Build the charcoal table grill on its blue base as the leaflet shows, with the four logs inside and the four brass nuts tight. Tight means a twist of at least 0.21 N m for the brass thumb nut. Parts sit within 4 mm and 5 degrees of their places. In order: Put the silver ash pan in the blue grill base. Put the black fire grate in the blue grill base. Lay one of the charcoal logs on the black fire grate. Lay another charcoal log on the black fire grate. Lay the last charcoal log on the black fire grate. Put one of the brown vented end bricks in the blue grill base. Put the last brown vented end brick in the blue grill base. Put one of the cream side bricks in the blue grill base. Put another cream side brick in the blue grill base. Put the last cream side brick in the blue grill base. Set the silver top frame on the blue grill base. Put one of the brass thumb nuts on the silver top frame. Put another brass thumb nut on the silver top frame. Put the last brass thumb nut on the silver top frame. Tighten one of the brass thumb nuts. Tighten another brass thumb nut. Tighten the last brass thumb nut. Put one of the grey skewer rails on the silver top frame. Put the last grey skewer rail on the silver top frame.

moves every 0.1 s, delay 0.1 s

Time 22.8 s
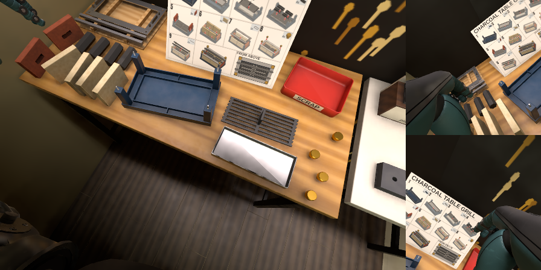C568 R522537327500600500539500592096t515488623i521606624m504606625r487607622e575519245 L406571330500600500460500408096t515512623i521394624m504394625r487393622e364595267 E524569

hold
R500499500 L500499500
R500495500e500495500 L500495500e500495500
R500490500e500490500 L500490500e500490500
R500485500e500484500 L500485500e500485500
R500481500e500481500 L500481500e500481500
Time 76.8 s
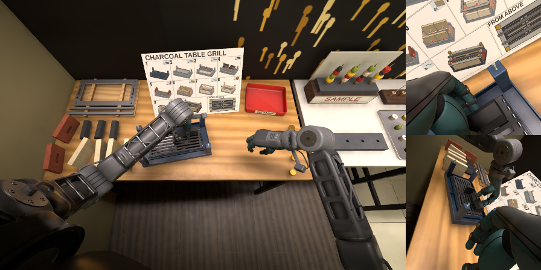C566 R551663309499600502410498543020t515529624i524565625m506564625r490540566e587615212 L485687340507594468518467407031t515477625i524432626m506431626r490457556e417640272 E535566

Lt500505500i500495500m500495500
Lt500507500i500492500m500493500r500502504
Lt500504500r500501505
Lr500501505
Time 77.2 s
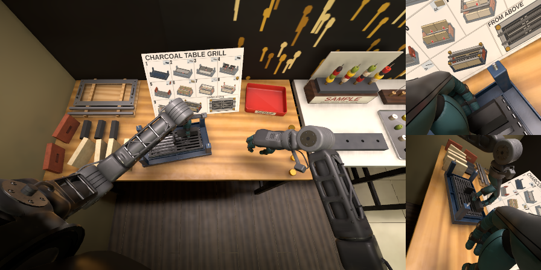C566 R551663309499600502410498543020t515529624i524565625m506564625r490540566e587615212 L485687340507594468518467407043t515483625i524424626m506425626r490458558e417640272 E535566

Lr500501506
Li500501500r500501505
hold
hold
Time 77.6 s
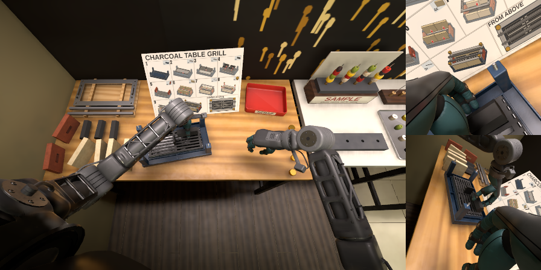C566 R551663309499600502410498543020t515529624i524565625m506564625r490540566e587615212 L485687340507594468518467407046t515484625i524423626m506423626r490459565e417640272 E535566

L500499500r500500501
L499493500
L495486500500503500500
L484477502500509500500
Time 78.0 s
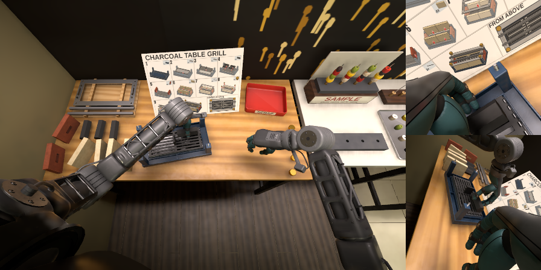C566 R551663309499600502410498543020t515529624i524565625m506564625r490540566e587615212 L484684340507594468516467407045t515484625i524424626m506423626r490459566e416640273 E535566

L470472503500517500500
L458474503500524500500
L451482503500528500500
L448488503500530500500
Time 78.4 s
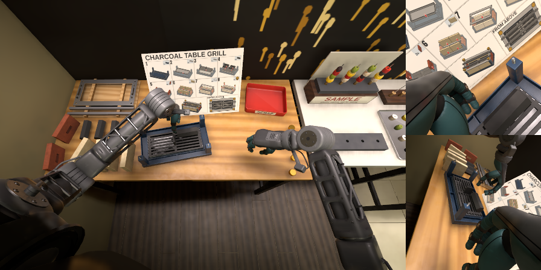C566 R551663309499600502410498543020t515529624i524565625m506564625r490540566e587615212 L467674341496595468487467406045t515484625i524424626m506423626r490459566e399634273 E535566

L446491503500530500500
L446492503500530500500
L446492503500531500500
L446492503500531500500
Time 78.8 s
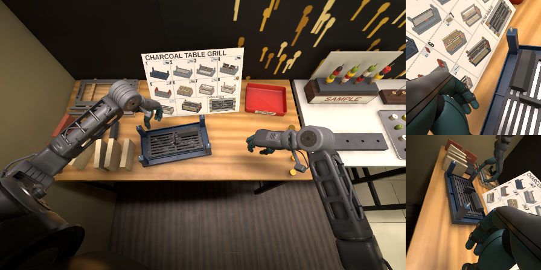C566 R551663309499600502410498543020t515529624i524565625m506564625r490540566e587615212 L444671342482595473448468421045t515484625i524424626m506423626r490459566e379621270 E535566

L446493503500531499500
L446493503500531499500
L446493503500531500500
L445495502500531500500
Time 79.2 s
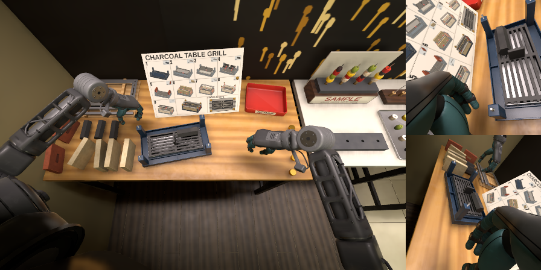C566 R551663309499600502410498543020t515529624i524565625m506564625r490540566e587615212 L421668344473595484418469452045t515484625i524424626m506423626r490459566e368609266 E535566

L445499502500531500500
L449510502500529500500
L456522502500525500500
L472536501500516500500
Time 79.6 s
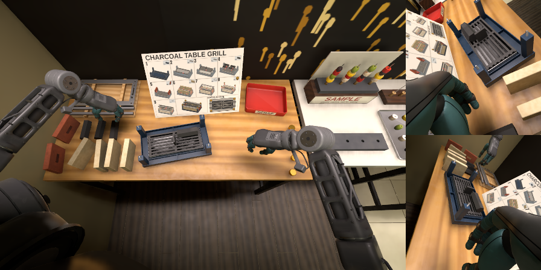C566 R551663309499600502410498543020t515529624i524565625m506564625r490540566e587615212 L399672345470595496405470488045t515484625i524424626m506423626r490459566e365605265 E535566

L488543500500507500500
L498537500
L500524500
L500511500
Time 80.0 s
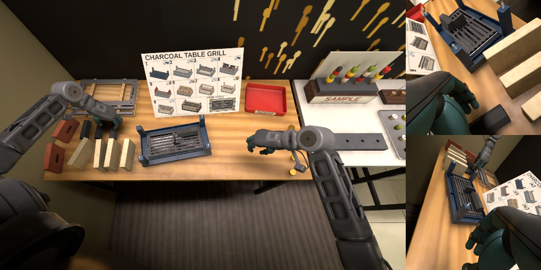C566 R551663309499600502410498543020t515529624i524565625m506564625r490540566e587615212 L396686345470595497405470494045t515484625i524424626m506423626r490459566e367608266 E535566

hold
hold
hold
L501506501501501501500
L501513501
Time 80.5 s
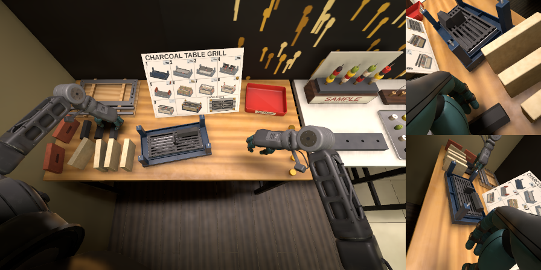C566 R551663309499600502410498543020t515529624i524565625m506564625r490540566e587615212 L396687345470595498405470494045t515484625i524424626m506423626r490459566e368609267 E535566

L501519500
L500523500
L500520500
L500514500
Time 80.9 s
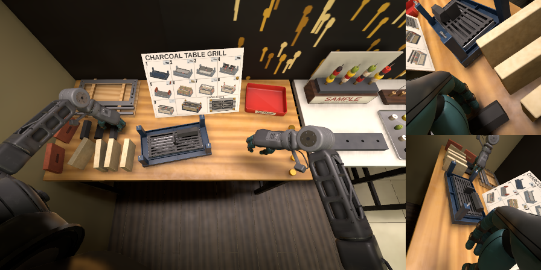C566 R551663309499600502410498543020t515529624i524565625m506564625r490540566e587615212 L396695345469595498405469495045t515484625i524424626m506423626r490459566e370611268 E535566

hold
hold
L500500500
hold
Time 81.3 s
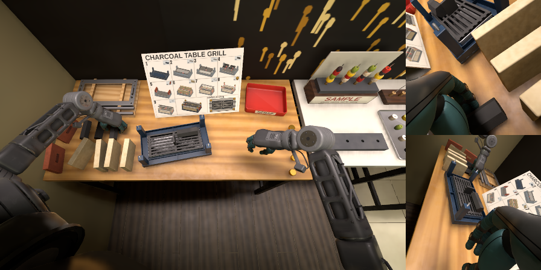C566 R551663309499600502410498543020t515529624i524565625m506564625r490540566e587615212 L397698346469595499405469495045t515484625i524424626m506423626r490459566e371613268 E535566

Lt500495500i500506500m500506500
hold
Lt500495500i500507500m500506500
Lt500495500i500507500m500506500
Lt500495500i500507500m500506500
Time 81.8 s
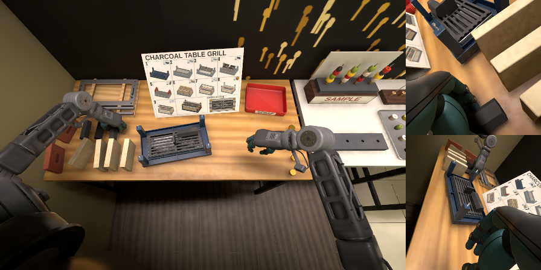C566 R551663309499600502410498543020t515529624i524565625m506564625r490540566e587615212 L397698345469595499405469495032t515478625i524431626m506431626r490459566e371613268 E535566

Lt500500499i500502500m500506500
Lt500495499i499504499m500502499
Lt501489498i499505498m500502498r500500498
Lt501485497i499506498m500503498r500500497
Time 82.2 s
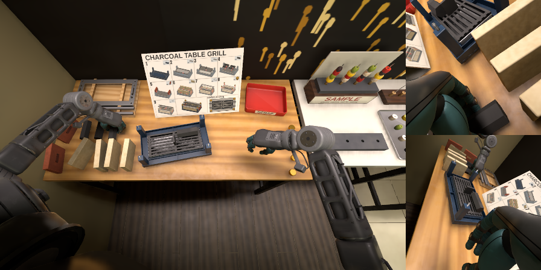C566 R551663309499600502410498543020t515529624i524565625m506564625r490540566e587615212 L396698345469595499405469495030t515478624i524434626m506433626r490459566e371613268 E535566

L500500500m500504498r500500497
L500499500i499507498m500506498r500500497
L500494500i499508498r500500497
L500486500r500500497
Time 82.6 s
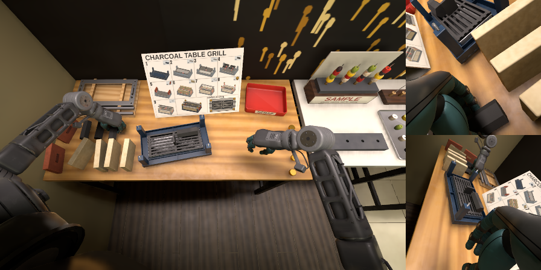C566 R551663309499600502410498543020t515529624i524565625m506564625r490540566e587615212 L397697345469595499405469495029t515477624i524433626m507433625r490459561e371612268 E535566

L501474500500499500500
L504463500500496500500r500499497
L511455499500491500500
L518452497499484500500
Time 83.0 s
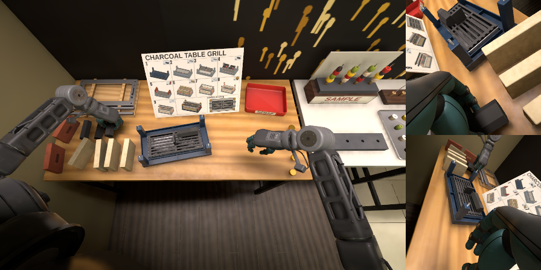C566 R551663309499600502410498543020t515529624i524565625m506564625r490540566e587615212 L398686345469595497405469491029t515477624i524434626m507433625r490459558e368609266 E535566

L526456495499477500500r500499498
L532462494500473500500
L535470493500471499500
L535477494500469499500
